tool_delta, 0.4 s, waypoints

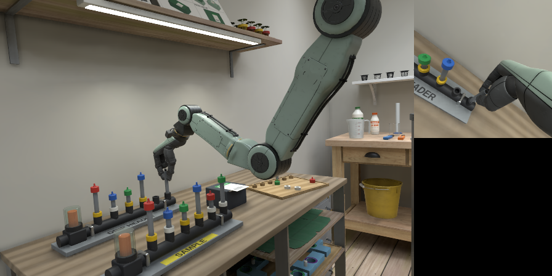R -171 242 1121, -2 100 2, -77 -3 64, 1, tips 20 42 148, 22 69 149, 8 54 76, -14 51 67. Base. Camera 378, -1 10 100, 100 6 0

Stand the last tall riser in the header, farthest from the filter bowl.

R500500503500500500499t503514496i502487496m500499501r500500500 B500500500
